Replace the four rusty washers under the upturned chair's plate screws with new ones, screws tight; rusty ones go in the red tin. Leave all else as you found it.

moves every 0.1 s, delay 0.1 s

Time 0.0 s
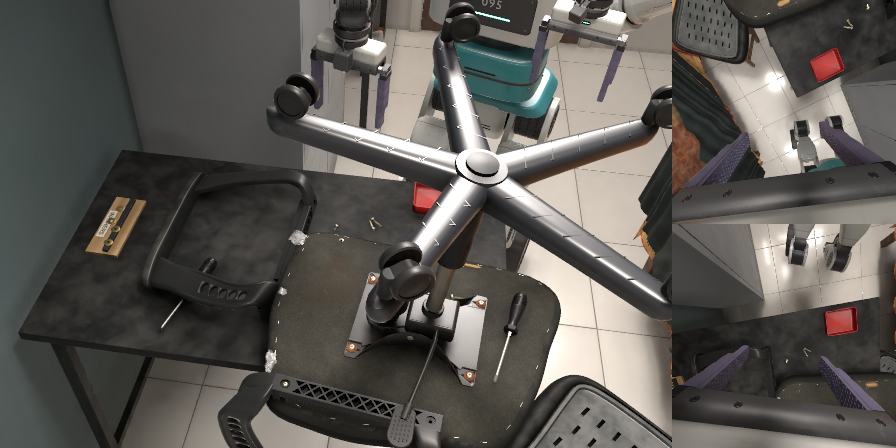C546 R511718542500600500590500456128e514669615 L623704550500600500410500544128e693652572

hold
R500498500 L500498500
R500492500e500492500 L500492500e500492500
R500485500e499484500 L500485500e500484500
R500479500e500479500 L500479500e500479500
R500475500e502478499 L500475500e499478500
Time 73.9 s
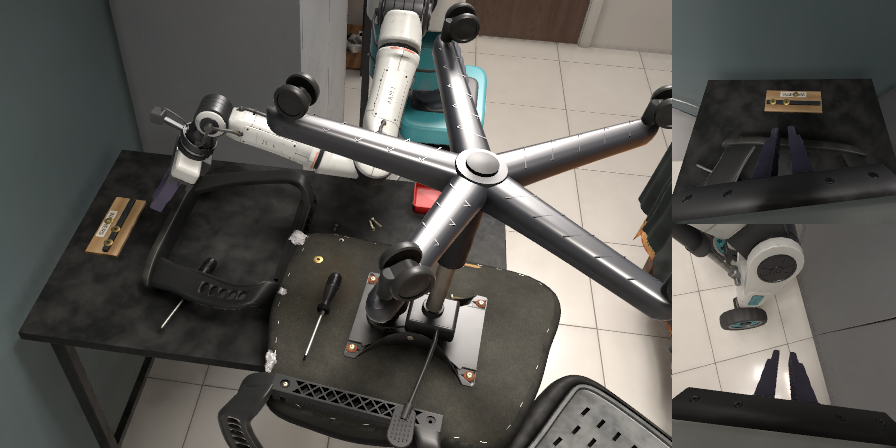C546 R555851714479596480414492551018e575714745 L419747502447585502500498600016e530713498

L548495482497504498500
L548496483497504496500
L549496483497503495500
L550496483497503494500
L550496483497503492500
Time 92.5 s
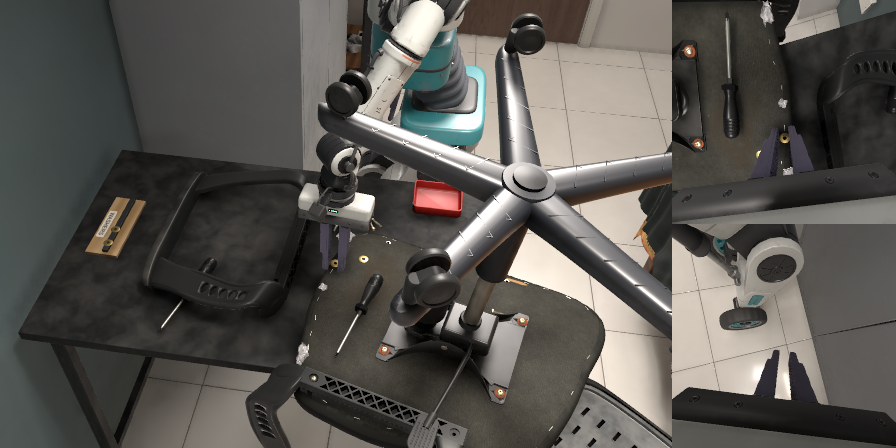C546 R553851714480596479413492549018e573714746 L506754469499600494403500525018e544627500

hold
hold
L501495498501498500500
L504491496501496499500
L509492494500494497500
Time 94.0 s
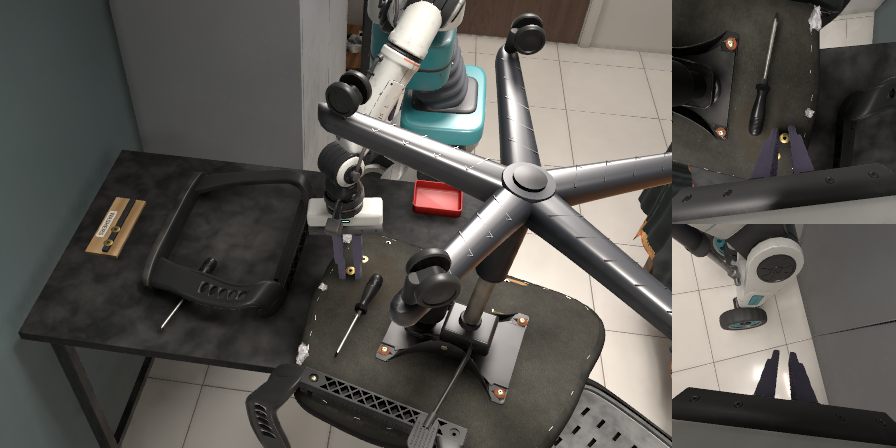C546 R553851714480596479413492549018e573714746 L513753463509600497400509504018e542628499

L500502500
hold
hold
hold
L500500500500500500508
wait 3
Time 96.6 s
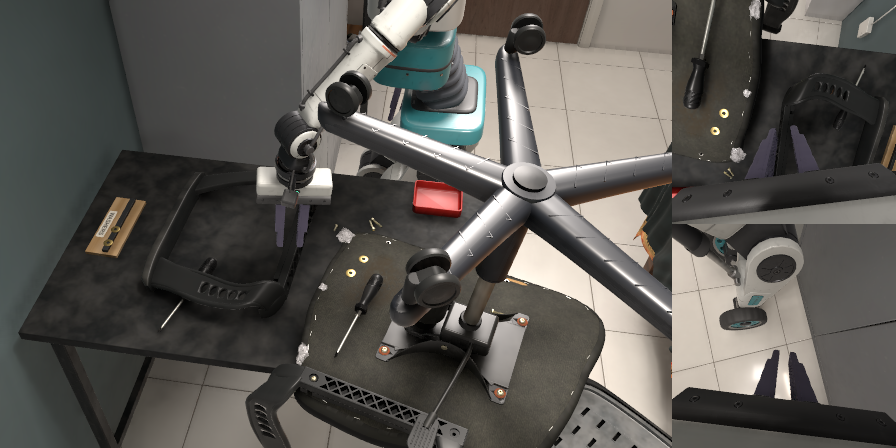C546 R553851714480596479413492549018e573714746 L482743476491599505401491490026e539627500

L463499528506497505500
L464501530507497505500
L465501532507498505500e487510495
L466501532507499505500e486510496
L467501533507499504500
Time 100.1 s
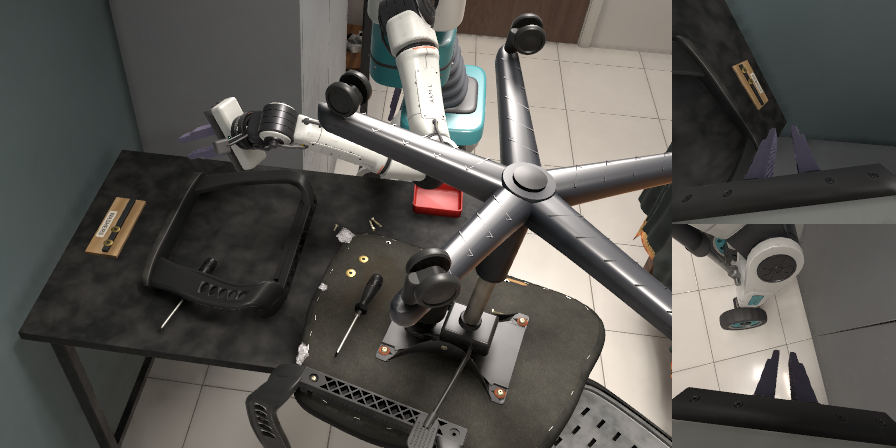C546 R554851714480596479413492549018e573714746 L431723520428555542455417532026e551710497

hold
L512499489497497500539
L525499476494493500500
L534499469491491500500
L537498465490490500500
L539498464490490500500e536503517
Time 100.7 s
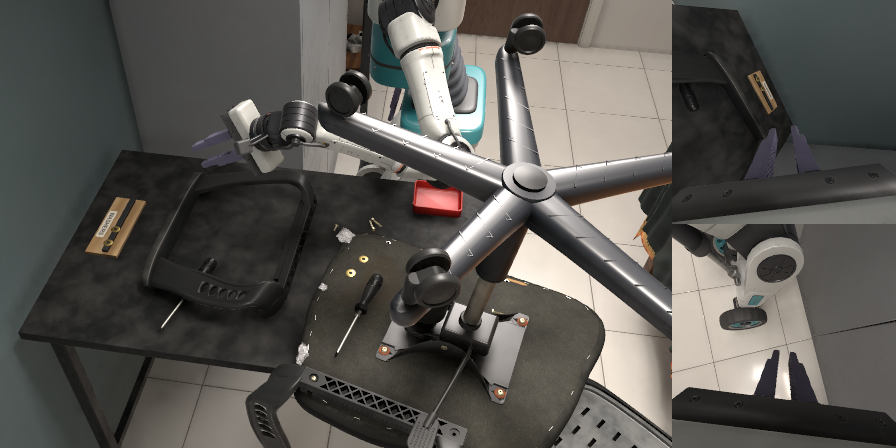C546 R554851714480596479413492549018e573714746 L441722511425558531452419535026e560712500

L540498464489489499500
L541498465489489498500
L541497465489489498500e525508522
L541498465488489498500e519513525
L542498466488489497500e520508524
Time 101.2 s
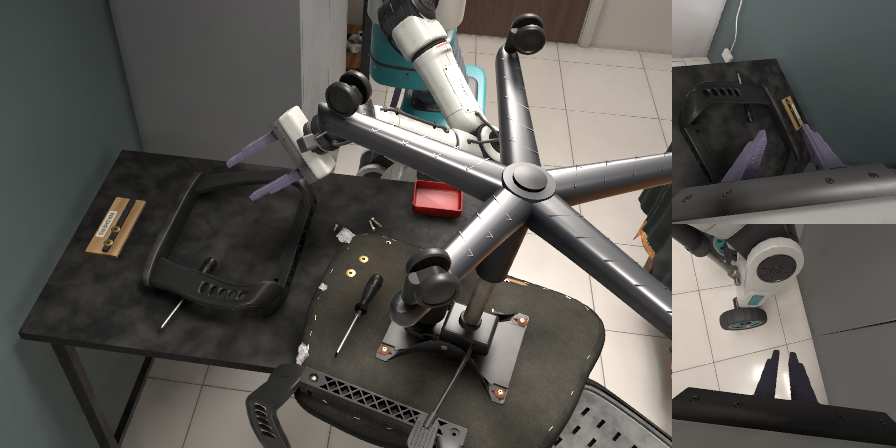C546 R554851714480596479413492549018e573714746 L465721490423563500442429540065e579717514

L543498467488489496500e516509524
L544498467488489496500e511512524
L544497468487489496500e514508524
L545497469487488495500
L546497470487488495500
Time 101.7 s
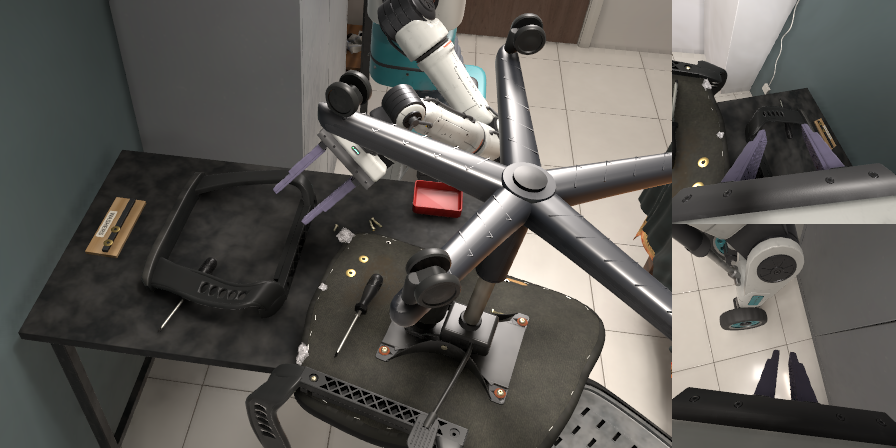C546 R554851714480596479413492549018e573714746 L490719472430565469429444542065e588720528

L545497471487489495500
L545497472487489495500
L545497473487489495500
L545496475487489494500
L544496477487489494500
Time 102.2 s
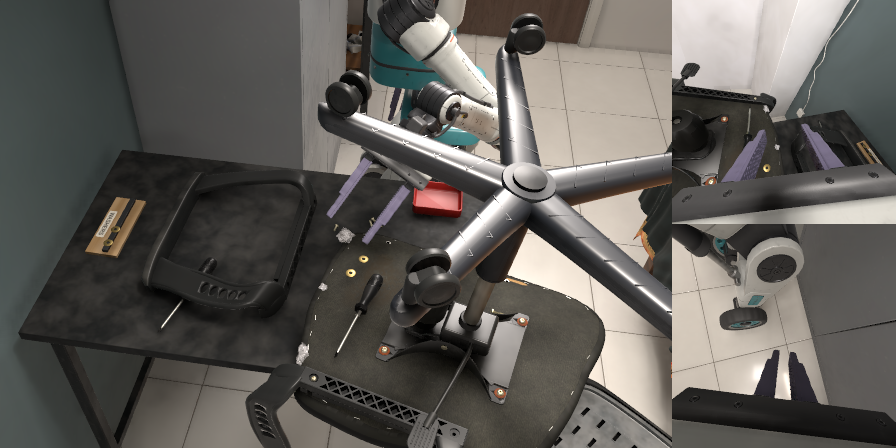C546 R554851714480596479413492549018e573714746 L513718458444560443417459538065e594720540

L544496478487489494500
L544496479487489494500
L543495480488488494500
L542495482488488493500
L542495483488489493500
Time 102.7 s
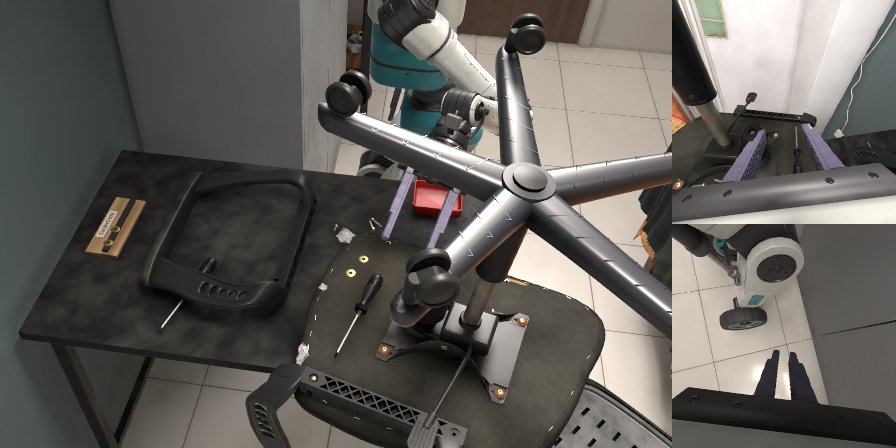C546 R554851714480596479413492549018e573714746 L540715445468547418405479525065e596723555

L542496485488489493500
L540495486487489493500
L538495488488489493500
L530496491491491494500
L521497494493493496500e495505507
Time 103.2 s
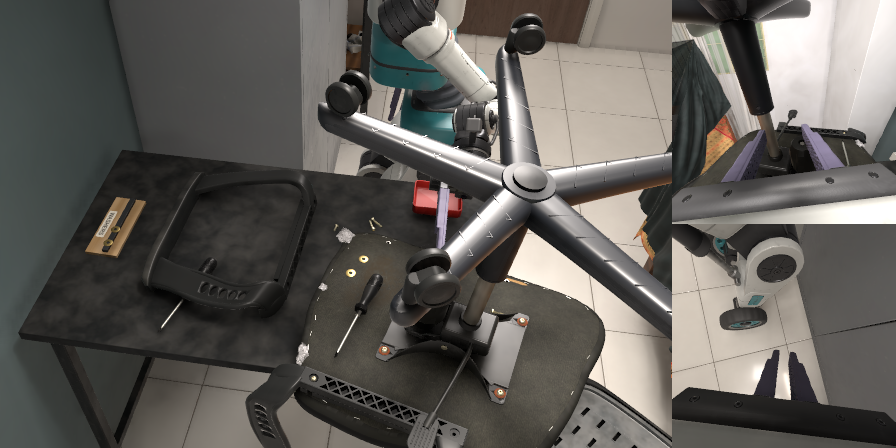C546 R554851714480596479413492549018e573714746 L560712439489532406401495510065e593727563

L511498497496496498500
hold
hold
hold
L499503492500500502495
L499506483500499503500
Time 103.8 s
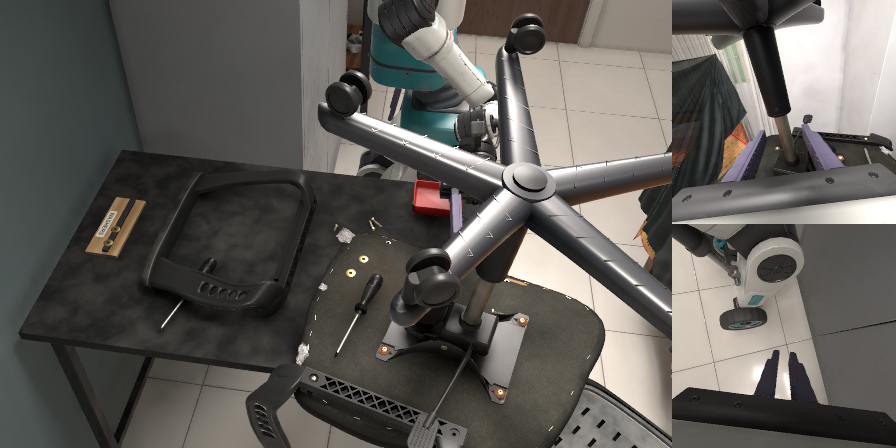C546 R554851714480596479413492549018e573714746 L566711437497526403400499503065e591729563

L499508477500499504500
L499508476500499504500
L499508475500499503500
L498508476500499502500
L498506480
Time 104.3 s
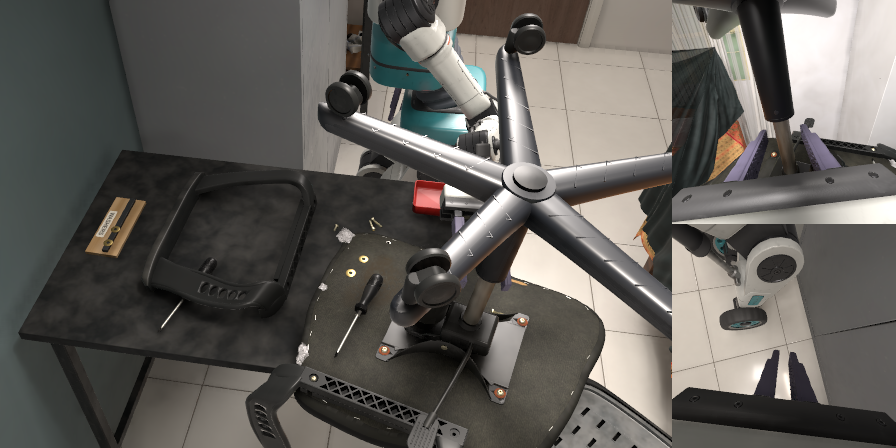C546 R553851714480596479413492549018e573714746 L566715425497526403400493502060e588731555

L500503486500500501500
L500501493
hold
L500500500
hold
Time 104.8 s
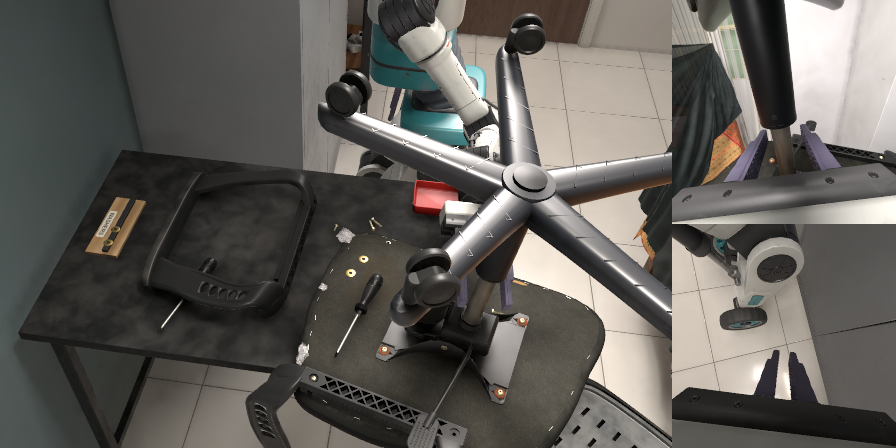C546 R554851714480596479413492549018e573714746 L565717419496526403400492502060e587731549

L500500500500500500460
L500500500500500500460
L500500500500500500460
hold
L500500500500500500460
L500500500500500500469
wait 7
L498500501
L497500501500499500500
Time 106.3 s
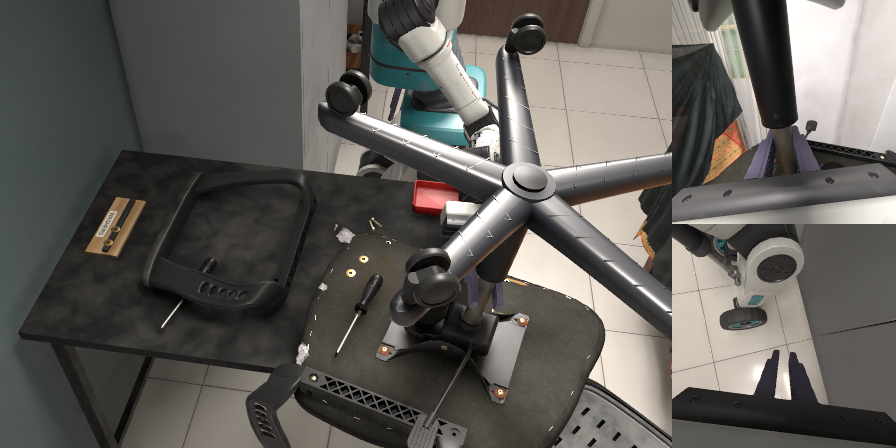C546 R554851714480596479413492549018e573714746 L566717418497526403400492501028e587731549

L495500502
L494500503500499500500
L492500504500499500500
L490500504500498500500
L487500506500498500500
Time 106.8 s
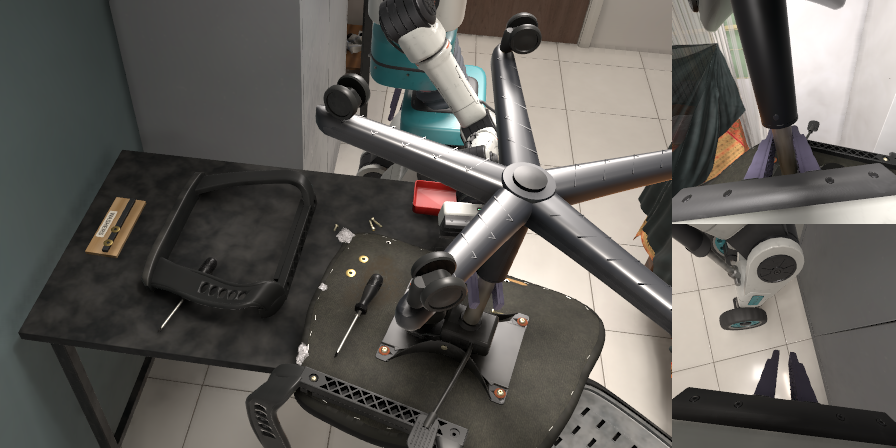C546 R554851714480596479413492549018e573714746 L566717418501526403400492497028e584733548

L482500507500499500500
L479500509500500500500
R500501500 L476500510500500500500
L473500511500500500500
R500501501 L469500513500500500500
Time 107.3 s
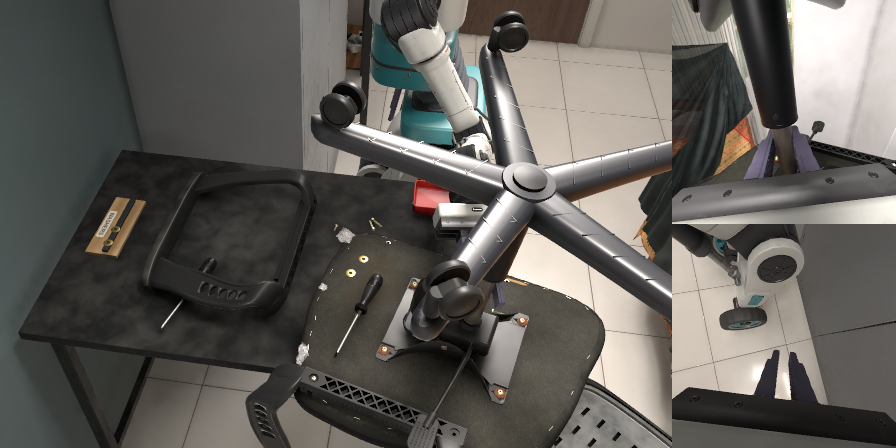C546 R554851713479596480413492549018e573714746 L566717419508526404401493490028e579736547

L468500512500501500500
L470500509501501500500
L472500507501501500500
L472500507501500500500
R499500500 L472500507501500500500
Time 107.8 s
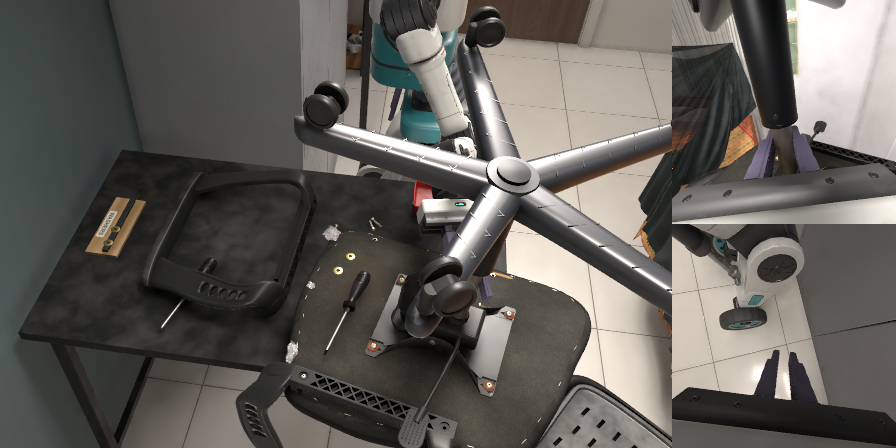C546 R554851714479596479413492549018e573714746 L561717422514527405402493484028e572740546

L472500508500501500500
L472500508500501500500
L471500508500501500500
L471501507501501500500
L472501507501501500500
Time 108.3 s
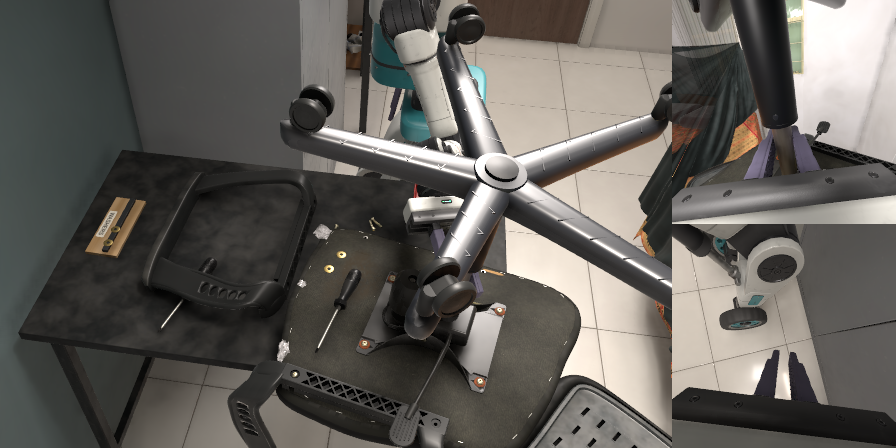C546 R554851714480596479413492549018e573714746 L558717424519527406403493478028e566742545

L473500507500501500500
L475500506
L477500505
L479500504500503500500
hold
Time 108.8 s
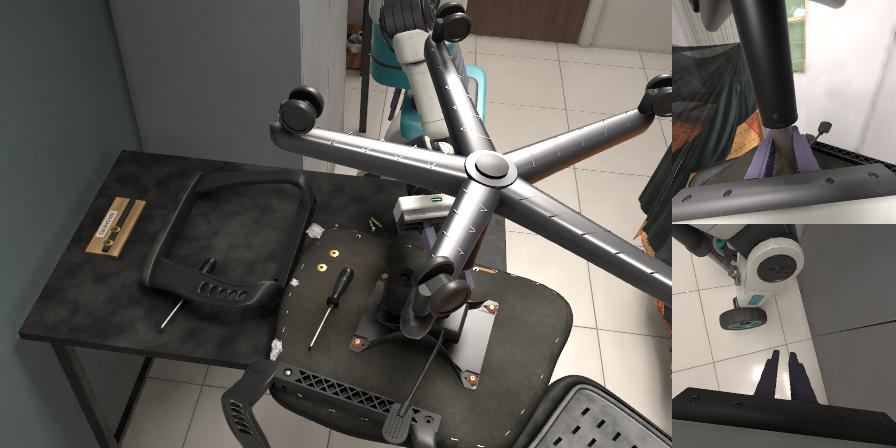C546 R554851714479596479413492549018e573714746 L556717425521527406403493476028e563743545

hold
L479500504500501500500
L478500504501499500500
L477501504501498500500
L476501504501499500500
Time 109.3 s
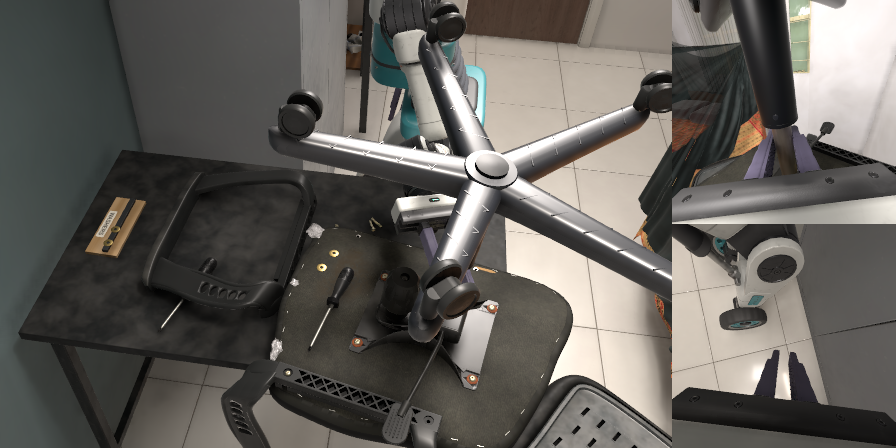C546 R554851714479596479413492549018e573714746 L556717425527528408405493470028e560744543

L474501504501500500500
L472501504501500500500
L470501504501500500500
L469500504500500500500
L474500503500500500500
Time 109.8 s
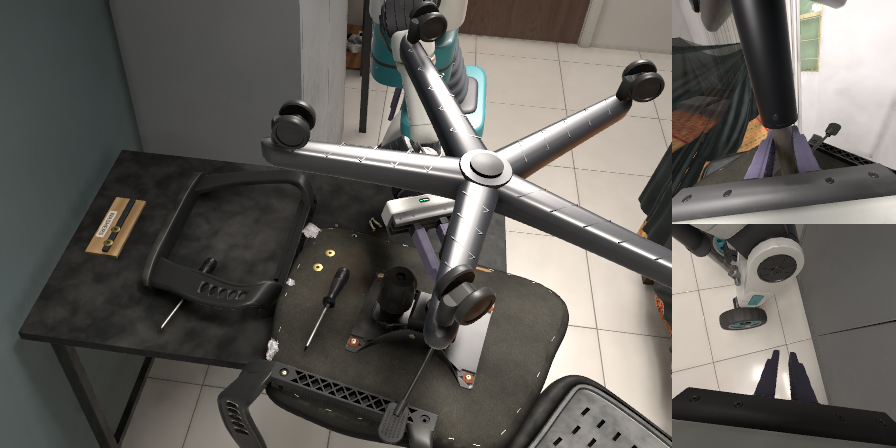C546 R554851714480596479413492549018e573714746 L553717426534528410407494463028e553745541

L481500502501501500500
L483500501
hold
L486501500500504500500
L489500499500506500500
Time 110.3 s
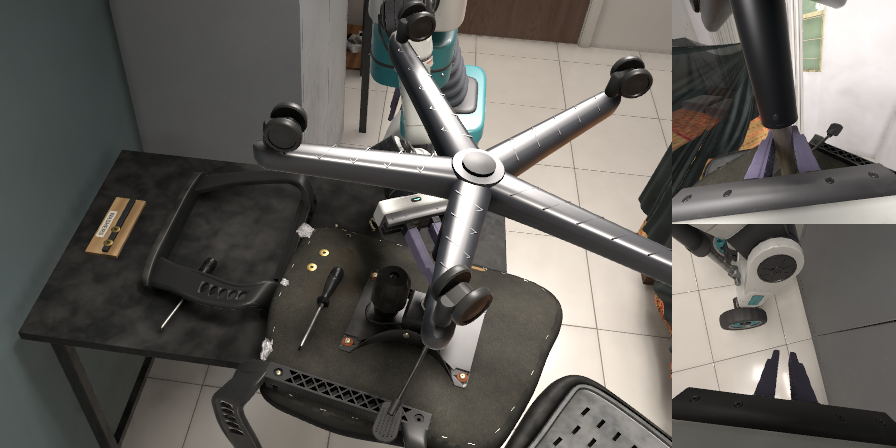C546 R554851714480596479413492549018e573714746 L553717426535528411408494462028e552745540

L492500498500507500500
L496500498500506500500
L499500498500504500500
L501500498500503500500
L503500498
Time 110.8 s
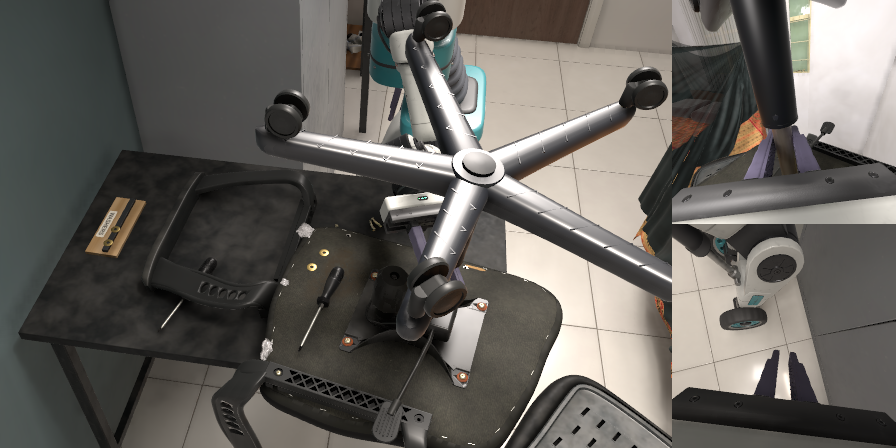C546 R554851714480596479413492549018e573714746 L552717426525528407404493472027e558744543

hold
hold
L501500500500500500500 B500500500
hold
hold
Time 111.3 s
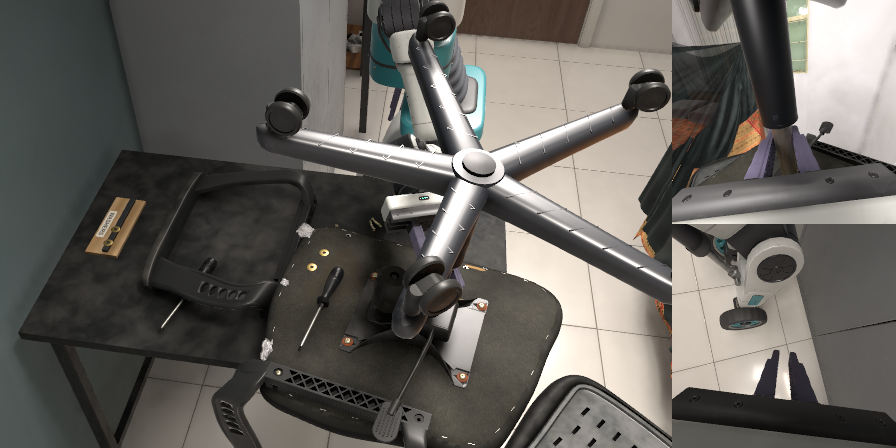C546 R554851714480596479413492549018e573714746 L552717426524528407404493473027e558744543

hold
L501500499500500500532
hold
hold
hold
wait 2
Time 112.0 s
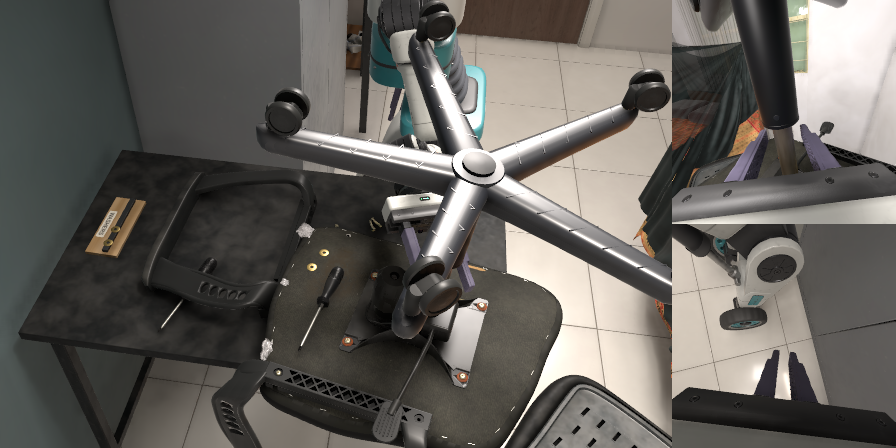C546 R554851714480596479413492549018e573714746 L552717425524528407404493473059e558744543

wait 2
L499499504
L499497511500499500500
L498494519
R499500500 L495492526
L493492528
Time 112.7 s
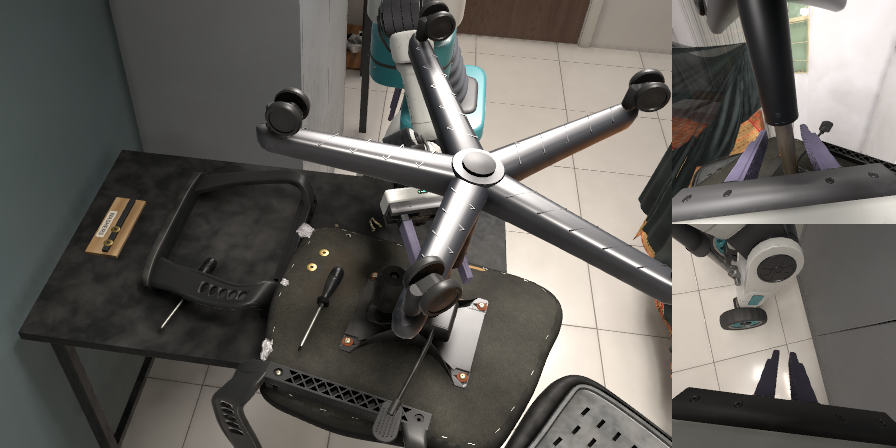C546 R554851714480596479413492549018e573714746 L551716430525528407404493472059e558745546

L493493525
R500500500 L495494518e500501506
L498497509
hold
hold
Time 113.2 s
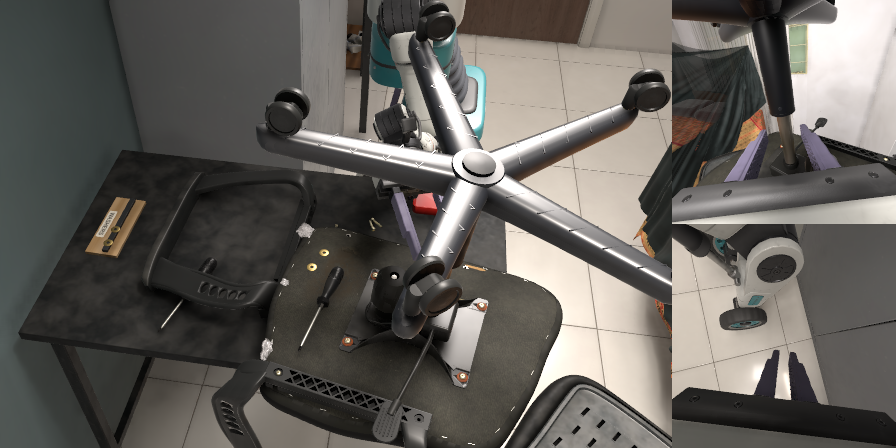C546 R553851714480596479413492549018e573714746 L548713441525528407404493472059e557746551

hold
hold
L482503496503504498466
L465505493506509496500
L456507492507512494500
L453507493508514494500e496494476
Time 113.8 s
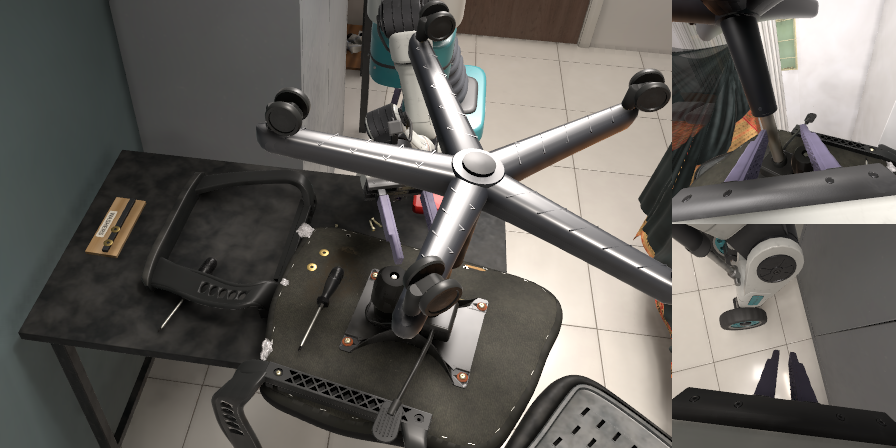C546 R553851714480596479413492549018e573714746 L536714439516533407402500483041e555746545

L453507496508515494500e497493475
L455507499508515493500e496493476
L458507501509515493500e495492477
L461506502509515493500e494491478
L463507504508514493500e493492479
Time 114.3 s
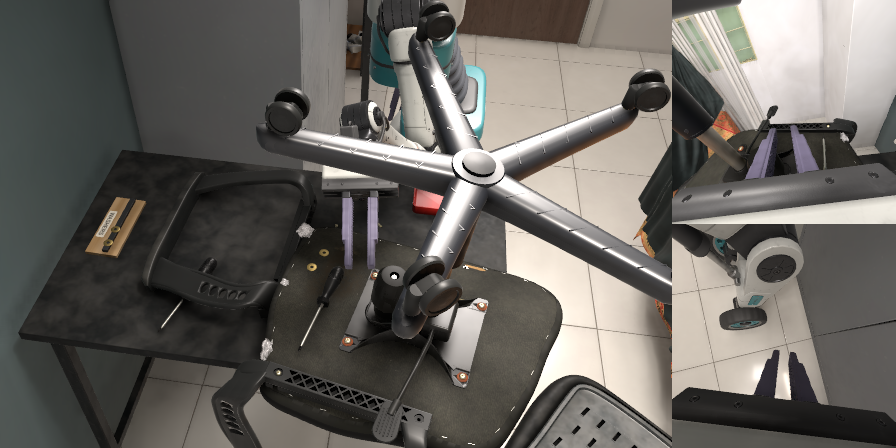C546 R553851714480596479413492549018e573714746 L512718438496547412402514511025e552741532

L463507506508514494500e492492480
L464507508508515494500
L465507509508515493500
L466509510508514493500
L466509511509514493500
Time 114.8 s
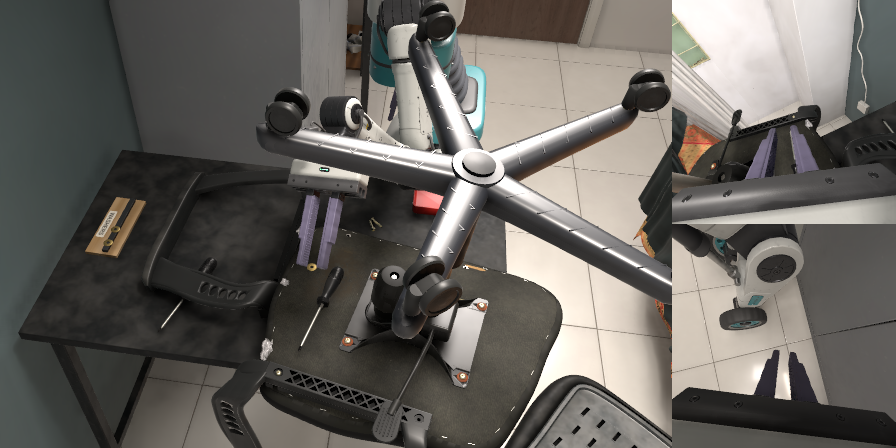C546 R553851714480596479413492549018e573714746 L492722442481561423411522540025e547737521

L466509511509514493500
L466509512508514493500
L466510514508514493500
L466511515508514492500
L466512515508514492500
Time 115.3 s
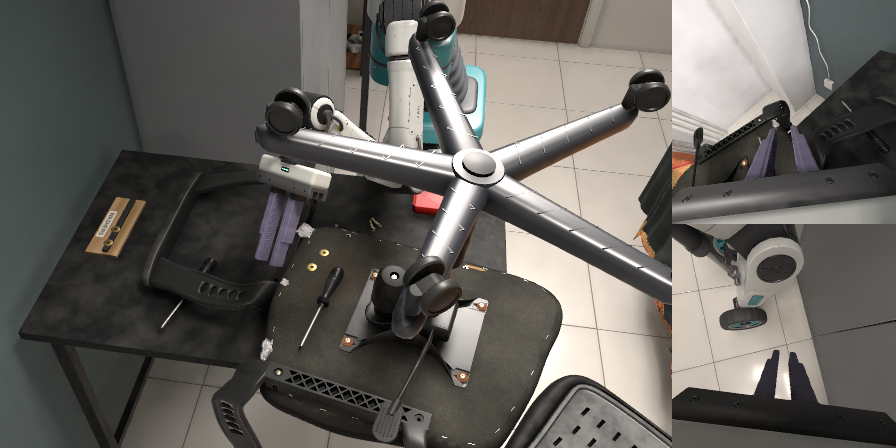C546 R553851714480596479413492549018e573714746 L473728449473576441429526565025e538730512

L466512515509514493500e484485485
L466512516509514493500
L466512517509514492500
L466512517509513492500
L467512518509513493500
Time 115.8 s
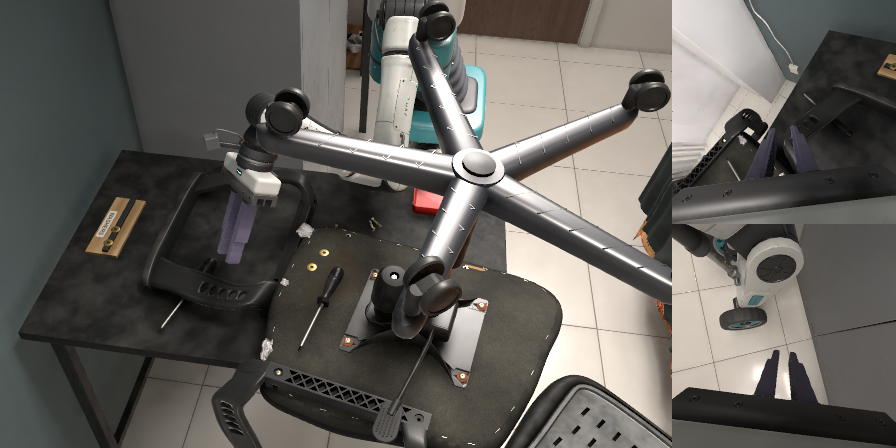C546 R553851714480596479413492549018e573714746 L456734456473587460450523583025e530723506

L468512519509513493500
L469512519510513492500
L470511520510513492500
L471510520510512492500
L474509521510512492500
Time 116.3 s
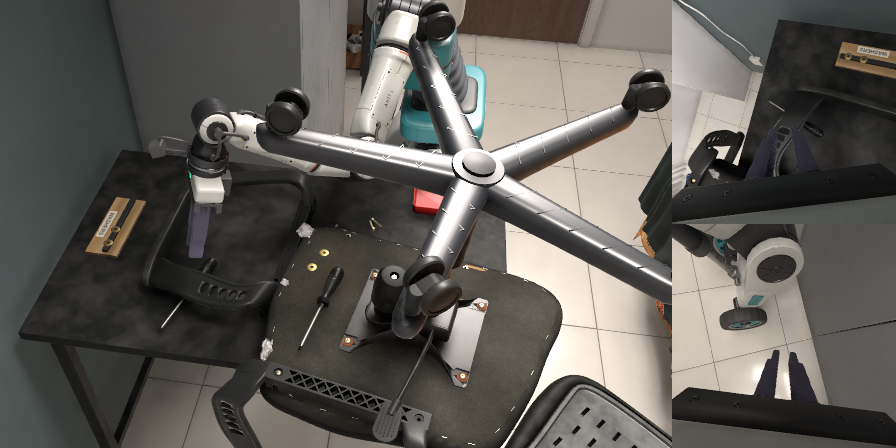C546 R553851714480596479413492549018e573714746 L437741468482597485476510597025e512710501

L477507521509511493500
L482504517508509494500
L488502513506507496500
L494501507503504498500
hold
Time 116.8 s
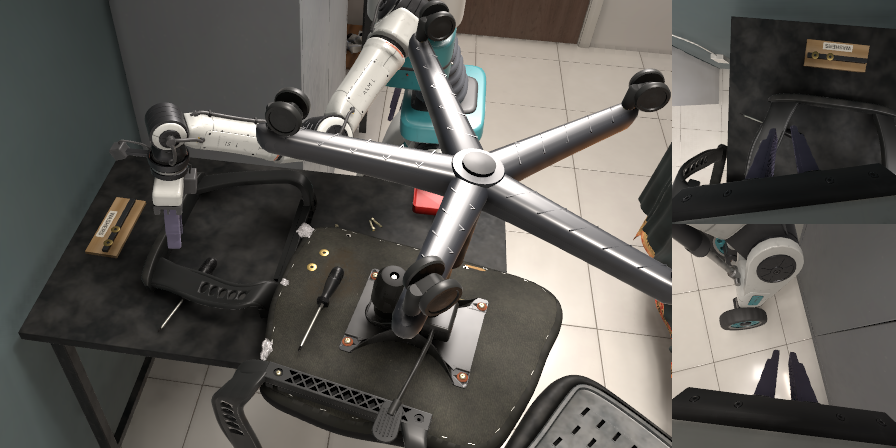C546 R553851714480596479413492549018e573714746 L429743476491600500492499600025e500703503

hold
B500500499
B500500489
B500500473
L499500501 B500500456
R501500500 L499500502 B500500445
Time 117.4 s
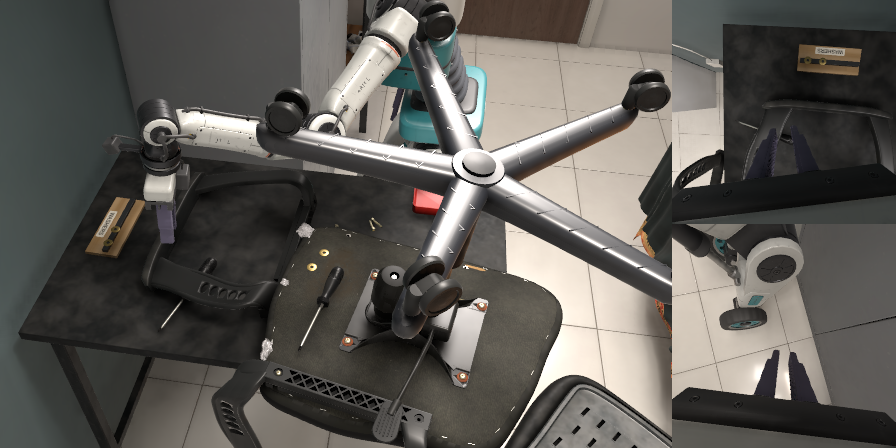C546 R559851714479596481416492554018e582714744 L421744483491600501497499600025e491703509

B500500442
B500500446
B500500457
B500500474
L500500499
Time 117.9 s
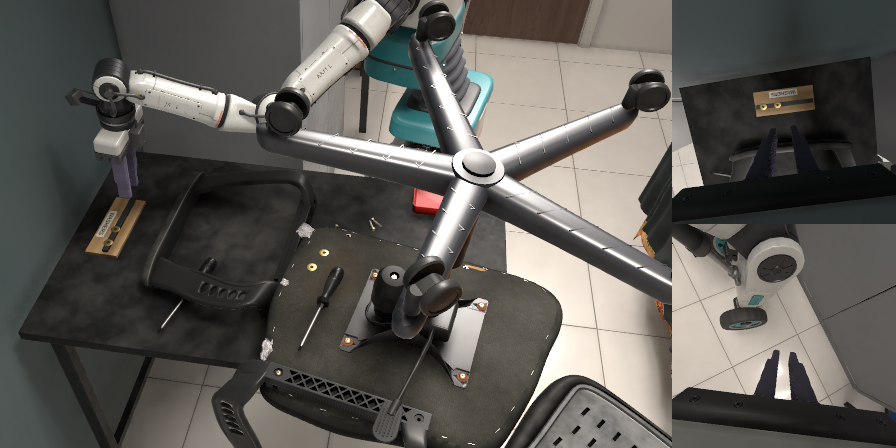C546 R577851713475596485428492569018e604714739 L397744513492600502517500599025e472703523

R499500500 L500500498
hold
hold
hold
L493514497
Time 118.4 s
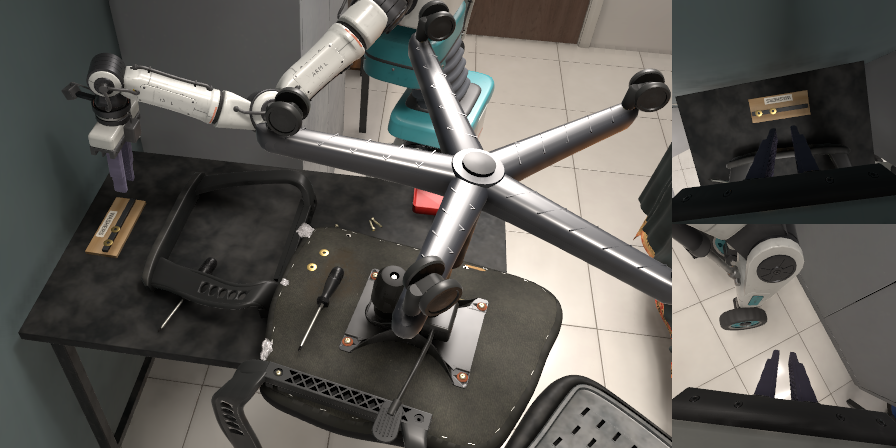C546 R577851713475596485428492569018e604714739 L397743513492600502517499599025e472703523

L485529494
L479538492
L478539491
L481533492499500501500
L486524494
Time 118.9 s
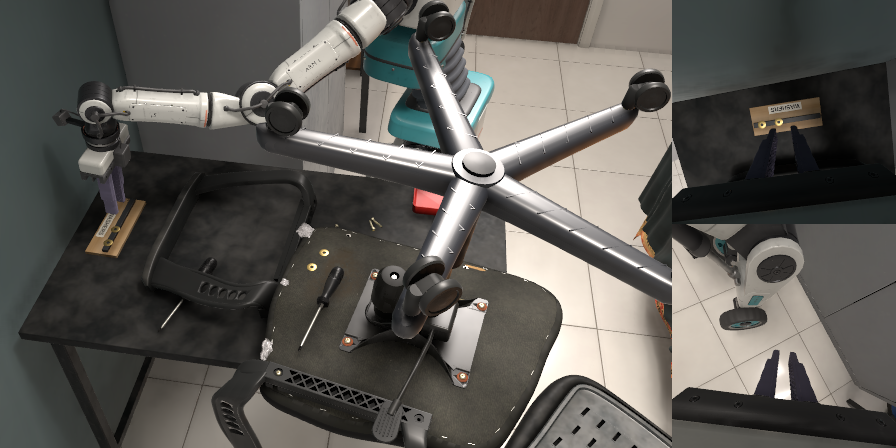C546 R577851713475596485428492569018e604714739 L388760510493600503517499598025e464699531

L492512497
hold
hold
hold
L498506500
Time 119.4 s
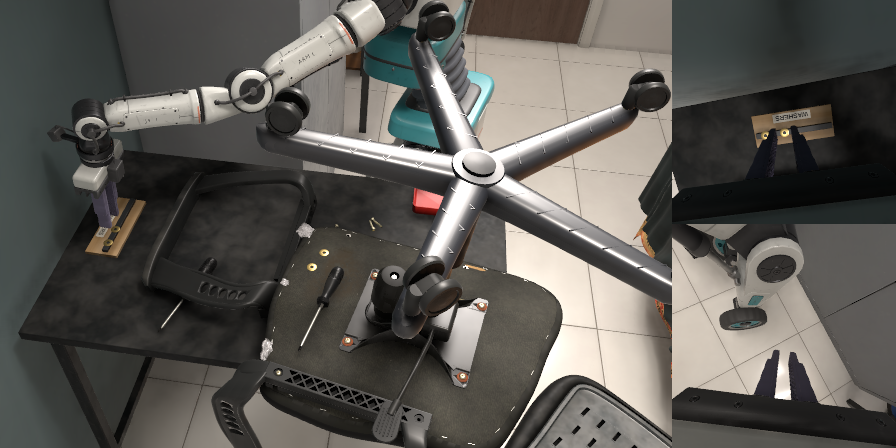C546 R577851713475596485428492569018e604714739 L386765508492600502517500598025e462697533

L498511500500499500500
L498509500
L499504500
hold
hold
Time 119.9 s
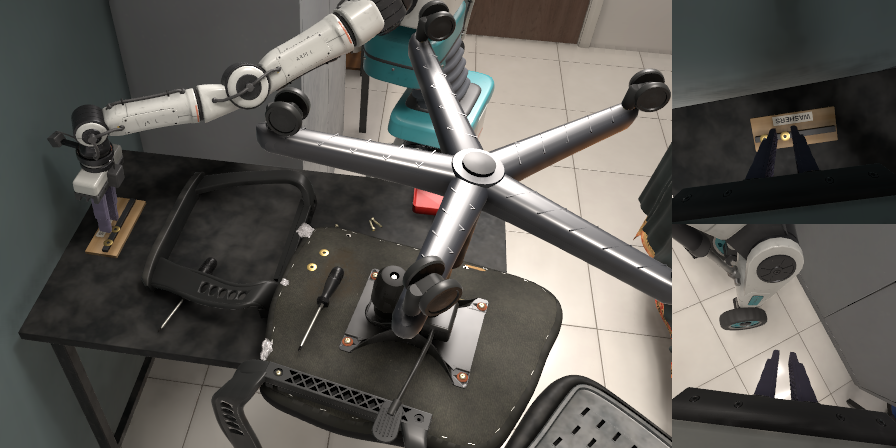C546 R577851713475596485428492569018e604714739 L385768508492600502516500599025e460696534

hold
L500503499
L501505499
L500506500
L500505500
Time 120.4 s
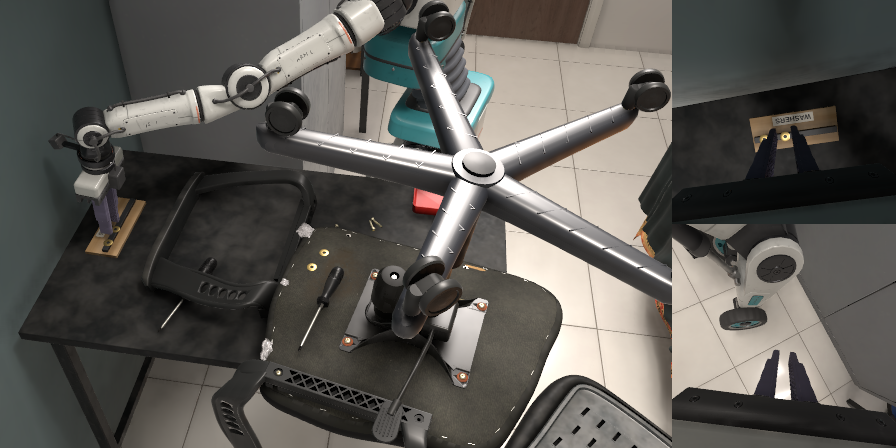C546 R577851713475596485428492569018e604714739 L385770508492600502516500599025e460696535

L500504500
L500505500
hold
L500502500
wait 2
L500502500500500500490
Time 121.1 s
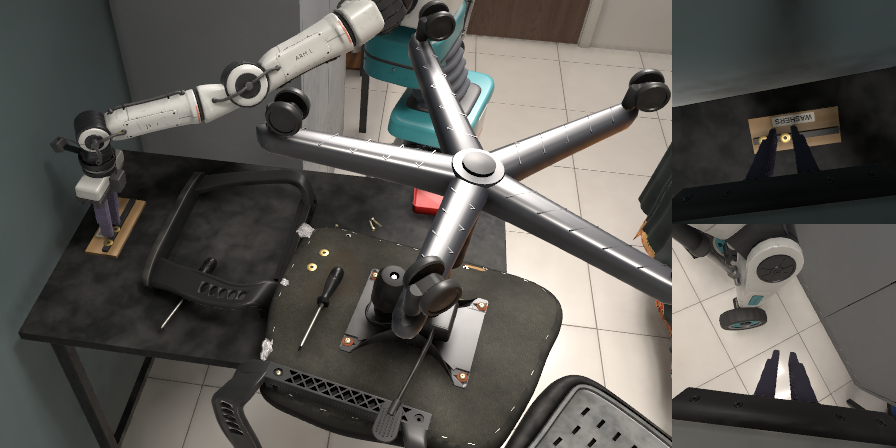C546 R577851713475596485428492569018e604714739 L385772508492600501516500599025e460695535

hold
hold
hold
hold
hold
hold
